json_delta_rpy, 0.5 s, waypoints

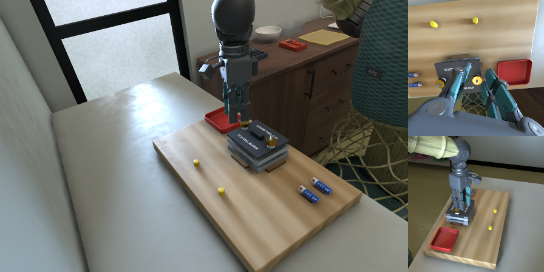R 742 77 153, 1 0 -100, -20 -98 0, 34. Camera 982 591 504, -22 -77 -60, -93 35 -11

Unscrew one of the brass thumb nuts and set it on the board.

{"arm": {"position": {"x": -25.2, "y": -5.4, "z": -0.7}, "rotation": {"roll": -0.1, "pitch": 0.5, "yaw": -27.2}}}
